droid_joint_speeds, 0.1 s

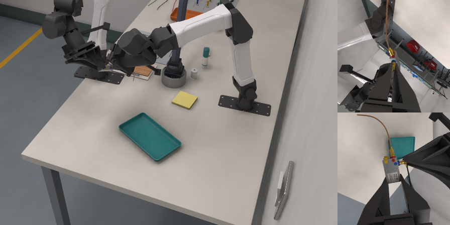R joints -7 -27 118 72 54 22, 240 -206 192, 31 56 -77, 28 72 64, 29. L joints 55 16 88 25 46 2, 230 -152 196, -25 -85 -46, 88 0 -47, 7. Camera 1264 280 1028, -71 -17 -68, -26 96 4

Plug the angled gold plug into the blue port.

[0.00, 0.00, 0.00, 0.00, 0.00, 0.00, 0.75, 0.00, 0.00, 0.00, -0.05, 0.00, 0.00, 0.68]
